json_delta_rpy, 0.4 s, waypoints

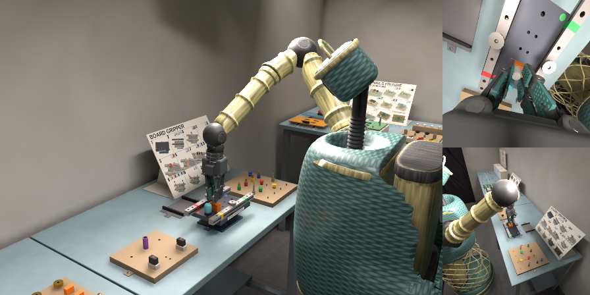R 556 -45 106, 0 0 -100, -99 -12 0, 17. Base. Camera -265 1153 783, 52 -79 -32, -83 -55 0

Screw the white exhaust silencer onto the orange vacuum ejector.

{"arm": {"position": {"x": -1.1, "y": 0.4, "z": -0.2}, "rotation": {"roll": 0.0, "pitch": 0.0, "yaw": 1.0}, "grip": 0.29}, "base": {"forward": -0.1, "left": 0.1, "turn_left": 0.0}}
